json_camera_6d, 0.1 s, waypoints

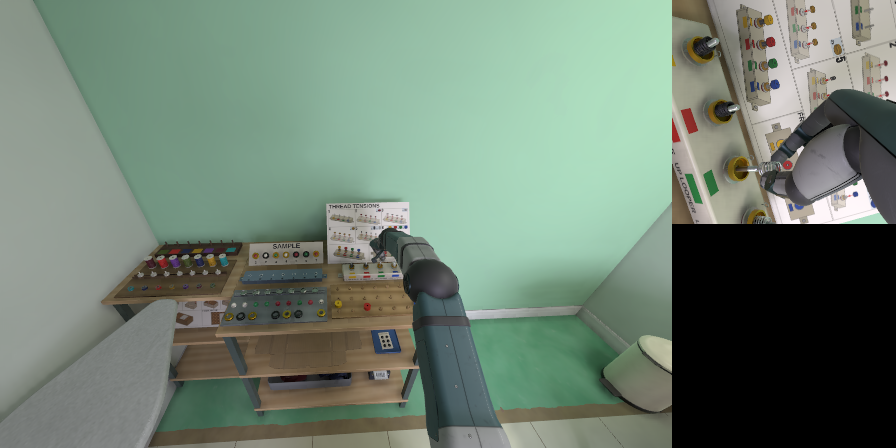R 202 149 1012, 34 70 63, -43 -47 77, 3, tips 15 33 124, 16 57 125, 6 45 62. Camera 764, 0 -85 -52
{"arm": {"position": [0.202, 0.149, 1.012], "rotation": [-0.835, 0.531, -0.141, -0.431, -0.475, 0.767], "gripper": 0.003, "thumb": [0.015, 0.033, 0.124], "index": [0.016, 0.057, 0.125], "middle": [0.006, 0.045, 0.062]}}

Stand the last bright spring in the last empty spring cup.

{"arm": {"position": [0.201, 0.156, 1.016], "rotation": [-0.835, 0.532, -0.140, -0.431, -0.475, 0.767], "gripper": 0.001, "thumb": [0.016, 0.040, 0.122], "index": [0.017, 0.050, 0.123], "middle": [0.006, 0.045, 0.063]}}
